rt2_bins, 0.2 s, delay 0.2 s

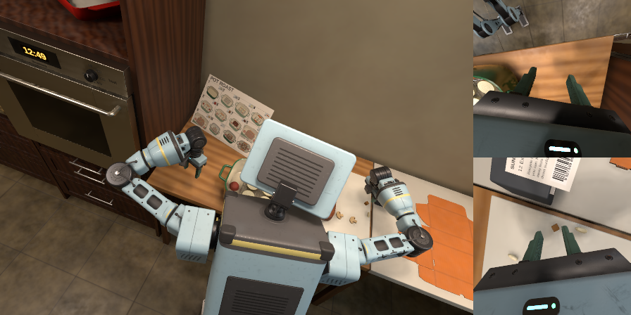R 486 -569 945, 10 -32 -94, -95 -30 0, 38. L 380 328 1031, -6 4 -100, 56 83 0, 60. Base. Camera -362 202 2081, 63 -5 -77, 11 -98 15

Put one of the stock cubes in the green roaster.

0 128 128 128 128 128 128 167 128 128 128 128 128 128 116 128 128 128
